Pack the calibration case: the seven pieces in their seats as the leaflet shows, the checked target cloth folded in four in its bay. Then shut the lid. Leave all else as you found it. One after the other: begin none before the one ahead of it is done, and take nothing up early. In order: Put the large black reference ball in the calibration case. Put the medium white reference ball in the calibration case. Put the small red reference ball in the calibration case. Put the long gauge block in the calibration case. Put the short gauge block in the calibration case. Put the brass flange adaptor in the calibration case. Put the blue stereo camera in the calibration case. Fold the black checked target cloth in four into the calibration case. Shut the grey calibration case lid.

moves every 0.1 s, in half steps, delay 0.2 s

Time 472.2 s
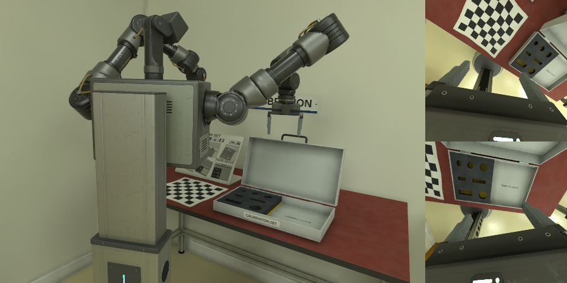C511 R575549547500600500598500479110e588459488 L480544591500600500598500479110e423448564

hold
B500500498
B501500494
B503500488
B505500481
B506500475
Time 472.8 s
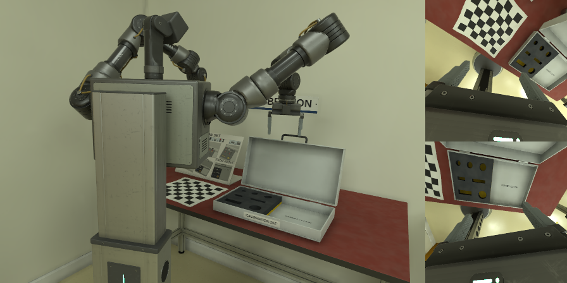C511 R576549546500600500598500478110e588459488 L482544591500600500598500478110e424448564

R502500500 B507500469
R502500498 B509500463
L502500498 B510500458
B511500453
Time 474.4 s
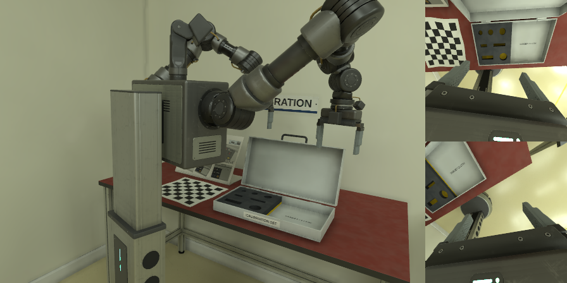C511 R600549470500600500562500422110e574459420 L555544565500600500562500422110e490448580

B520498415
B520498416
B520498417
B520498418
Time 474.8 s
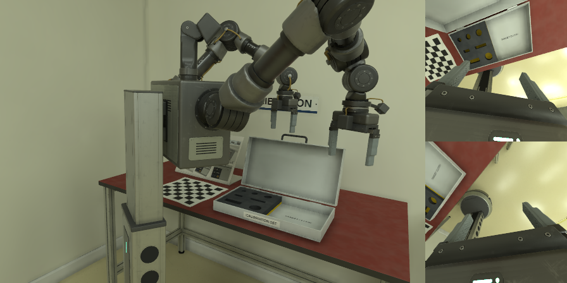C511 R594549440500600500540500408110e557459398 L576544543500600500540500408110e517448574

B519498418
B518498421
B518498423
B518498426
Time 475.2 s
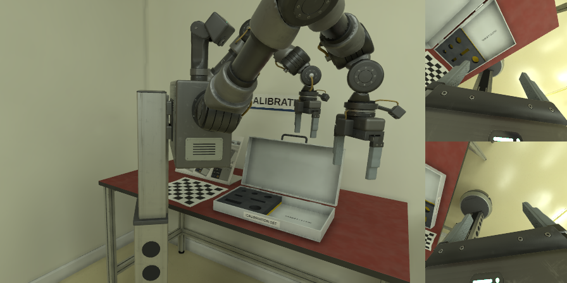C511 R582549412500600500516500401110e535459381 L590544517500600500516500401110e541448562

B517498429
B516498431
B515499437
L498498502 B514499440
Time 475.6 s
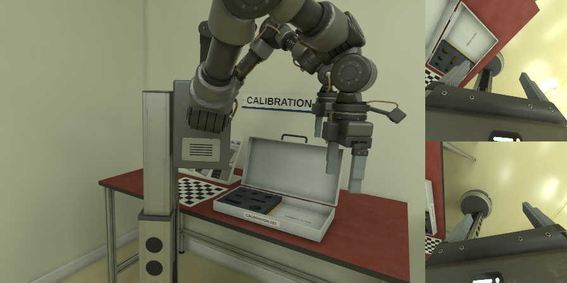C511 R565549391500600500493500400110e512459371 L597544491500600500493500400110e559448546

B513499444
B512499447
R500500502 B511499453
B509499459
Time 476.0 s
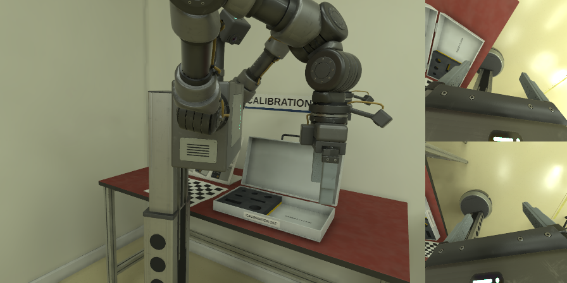C511 R549549378500600500475500403110e492459367 L598544471500600500475500403110e571448531

L500500502 B508499465
R500498502 B507499470
B506499475
B504499482
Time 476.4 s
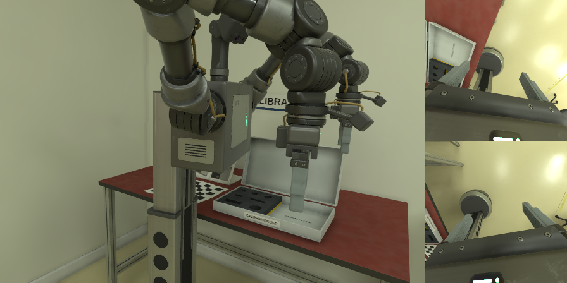C511 R537549370500600500464500407110e479459367 L596544457500600500464500407110e578448519

R502500502 L500500502 B502499488
B501499494
R501498504
hold
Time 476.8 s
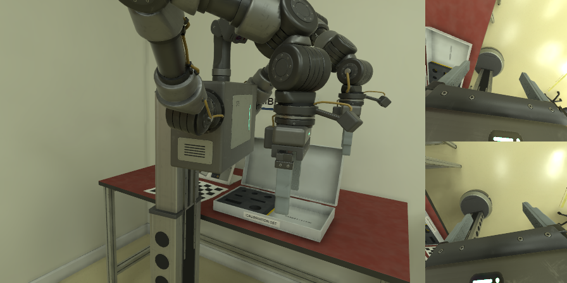C511 R533549368500600500460500409110e473459367 L596544451500600500459500409110e580448513

L500500502
hold
hold
R492510502500496500500 L508502511500496500500 B500500500
R482526504500488500500 L521504522500490500500
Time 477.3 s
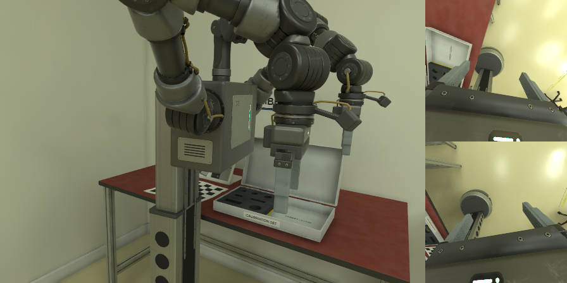C511 R532549368500600500459500409110e473459367 L596544452500600500459500409110e580448513

R468552504500476500500 L542510545500480500500
R454574505500466500500 L560516564502472500500
R438598506500458500500 L575520579504462499500
R426612507500450500500 L583524588504456499500e560516557
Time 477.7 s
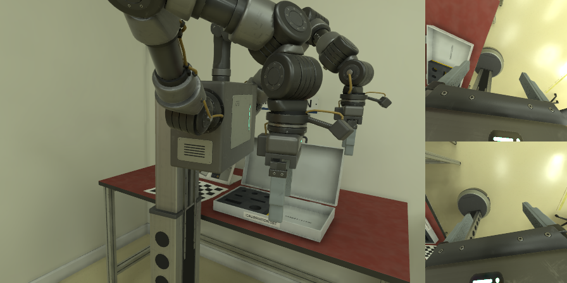C511 R529554368500600500467500406110e471462365 L599545456500600500466500406110e583447516

R420622508500446500500 L591528598506448499500e579532568
R420624508500446500500 L592532606509442496500e592550573
R420624508498444500500e444610476 L593536610511436496500e591558576
R424622509498444500500e455578491 L591538610509434494500e583562577
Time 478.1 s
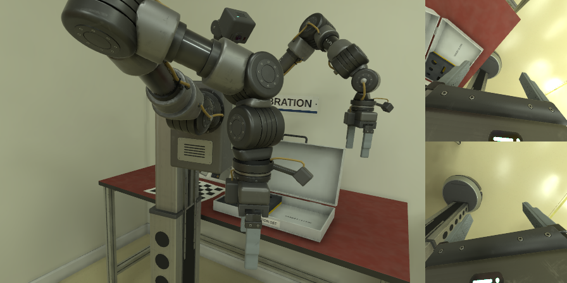C511 R515576369500600501500501400110e461481356 L616550473500600503495503400110e595451528

R431618510498444500500 L590538613507432495500e574566583
R445610511498446500500 L585536612505432493500e558558584
R482590514498448500500 L584538614503432493500
R517568515500454500500 L581536608502436491500e534546577
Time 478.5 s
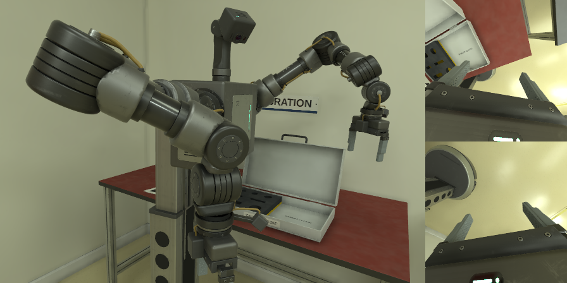C511 R500601371500600500538500408110e452499352 L634557495500600508540508409110e613463544

R535538513500468500500 L561528580501454494500e526542558
R536514509498482500500 L538518549501472496500e518532537
R534502506498490500500 L525510532502484498500e508518521
R529502504500492500500 L520508527502486498500
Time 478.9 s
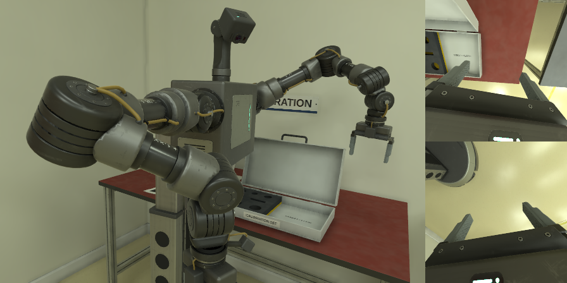C511 R501616374500600501565500424110e452518350 L650565516500600510574506433110e620473560

R530502506500492500500e526556499 L520508527500486498500
R532502506500492500500e536532495 L522510528500486498500
R536500507500490500500e543516491 L525512532500486498500
R536498509500490500500e547502489 L525512532500486498500
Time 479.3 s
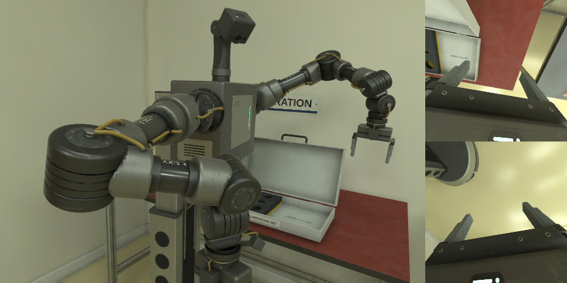C511 R508616375500600500571500429110e457534350 L655567522500600510582505443110e622477565

R540492508500490500500e550494486 L525512534500484498500
R544488508500490500500e552492486 L526514538502484498500
R547484509502490500500e557488489 L528514539502484498500
R547484511502492500500e553488489 L530514539500484498500
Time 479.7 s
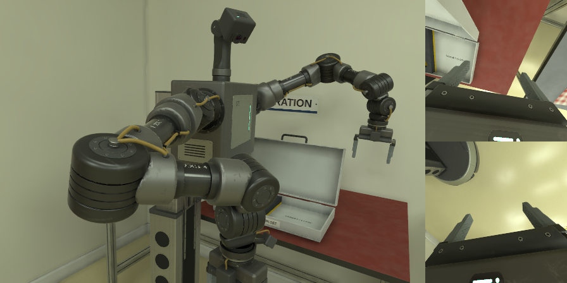C511 R516616377500600501575500434110e467534347 L660569529500600510588504452110e623479568

R549484509502492498500e549488492 L530514539500482498500
R562470512504488497500e560480492 L536520558502480498500
R585444520507486495500e578460493 L550528586505474495500
R600418523509488494500e585444495 L559536613507472495500e509542537
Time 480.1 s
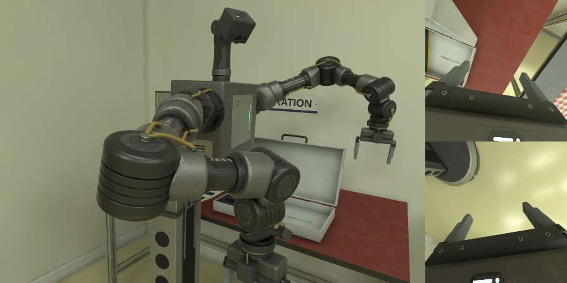C511 R524613379501600502579500439110e475532346 L665572536500600510592504462110e624482571

R599398525511490494500e573428498 L554540630511476494500e508546541
R593386526513492493500e557410501 L542542640517484493500
R587380526515494491500e547398509 L531538645523490491500
R584380522515496491500e540392517 L519532637525494493500e502536538
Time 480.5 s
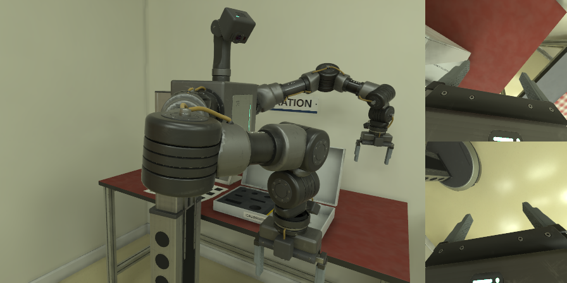C511 R542598383504600508584501446110e491522345 L676579557501599515598502479110e625489577

R584378522515496491500e537390523 L512528622524496495500e501538535
R586378522515496491500e533386532 L507524598520498496500
R586378524513496491500e531398535 L505516568516500497500
R582384520513498491500e533424532 L502508538509500496500
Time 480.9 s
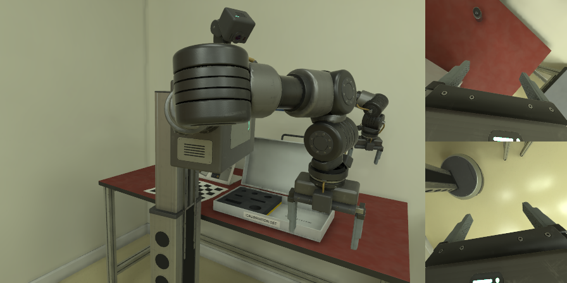C511 R560574388509598518586501449110e500500348 L680586584504595530599501485110e626496585

R571398519513498491500e534448528 L501502514
R555422511511498492500 L498500502502500500500
R538448509507498495500
R522472506
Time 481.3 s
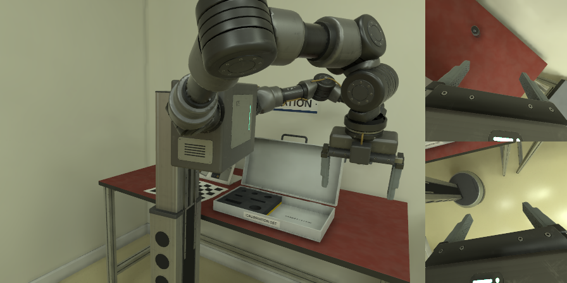C511 R576551392514595527587501451110e507483354 L681588594506593536599500485110e625498587

R509488502
hold
hold
L500498498
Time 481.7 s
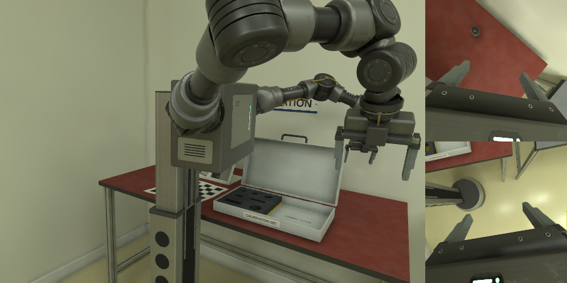C511 R582543393516594530587500451110e510480357 L681588594505593537599500485110e625498587

hold
hold
hold
L497508505497496495460
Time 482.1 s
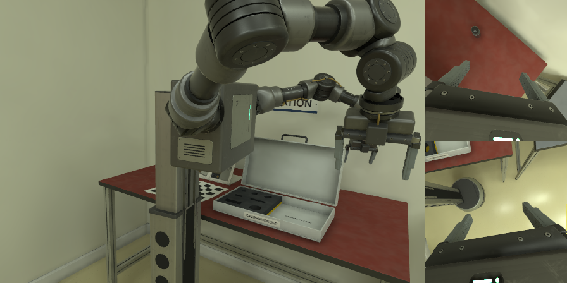C511 R582543393516594530587500451110e510480356 L681588594506593537599500485110e625498587

L492520510492490489460e487514545
L480540524483482485460e472532585
L473558538476478482462e459552610
L467564551475480489500
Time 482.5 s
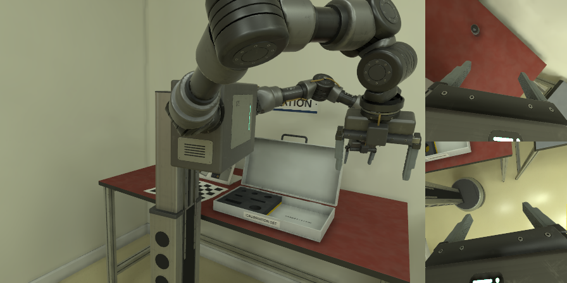C511 R582543393516594530587500451110e510480356 L681590594508593535599496488098e624499591

L466562554479486498500e459548580
R500500500 L468554553480490504500e469544557
L470548555483488507500e471536547
L463550569479478506500
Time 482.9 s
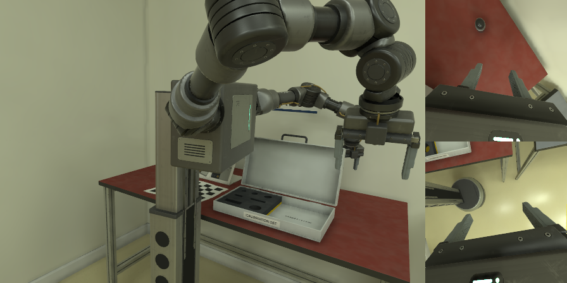C511 R582543394516594530587500451110e510480356 L675602604511597521599489502060e617509610

L453556583474468505500
L452558587476466505500e458544547
L460552577483472505500
L472540556491484506500
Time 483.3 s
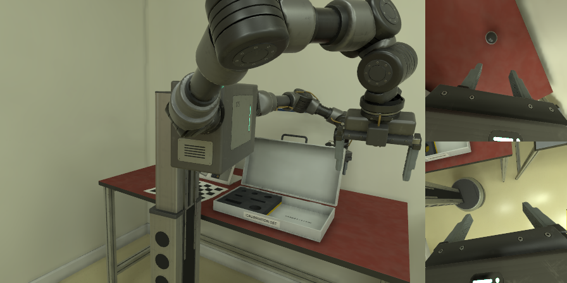C511 R582543393516594530587500451110e510480357 L667613617504600508598494518060e610517620

L486526531496492503500
L492512512
L497504505500500500500
L498500502
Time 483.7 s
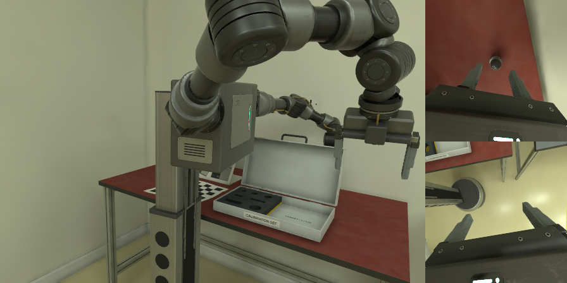C511 R582543394516594530587500451110e510480356 L661621629500600500595500532060e606523623

hold
hold
hold
hold
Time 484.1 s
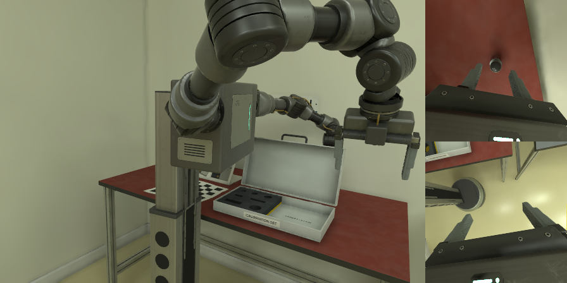C511 R582543393516594530587500451110e510480356 L661622630500600500595500532060e606523623

hold
hold
L500512498
L500528498
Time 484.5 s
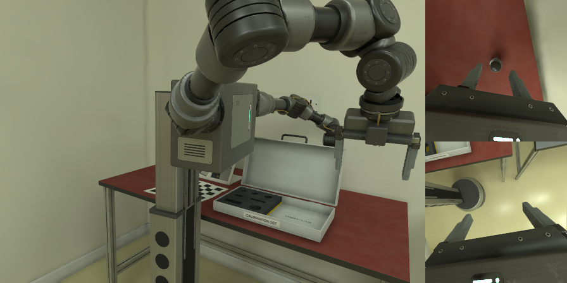C511 R582543393516594530587500451110e510480356 L661622630500600500595500532060e606523623

L499544496
L501554496
L502550498
L500536500
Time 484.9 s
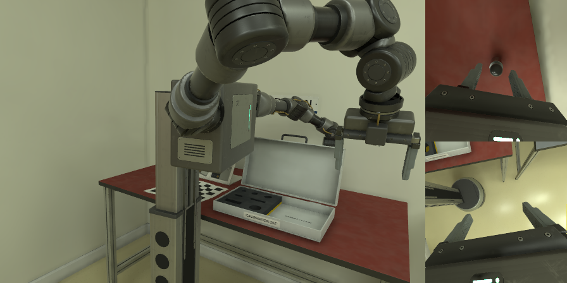C511 R582543393516594530587500451110e510480356 L661628629500600500595500532060e607526622

L500518500
hold
hold
L500500500500500500463
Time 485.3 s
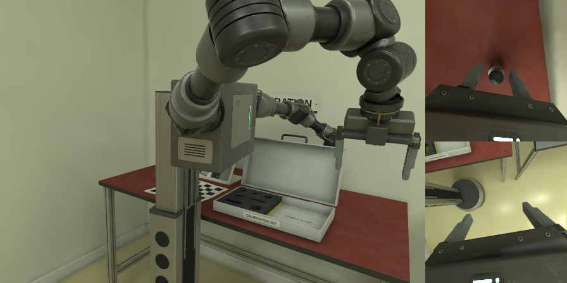C511 R582543393516594530587500451110e510480356 L661635629500600500595500532060e609530619

L502500500
hold
hold
hold
hold
